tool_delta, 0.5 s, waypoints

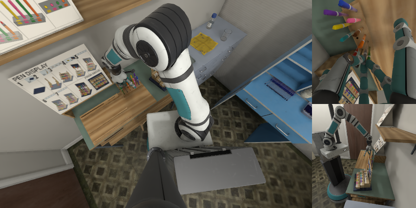R -250 669 429, -7 99 10, -61 4 -79, 6, tips 0 -11 146, 95 -31 142, 7 9 147, -7 9 146, -94 -31 143. Base. Camera 1705, 0 93 36, 100 0 0

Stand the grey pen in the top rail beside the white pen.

R550441420500500496494t500507497i495502501m497495497r504495497l504501502 B500500500
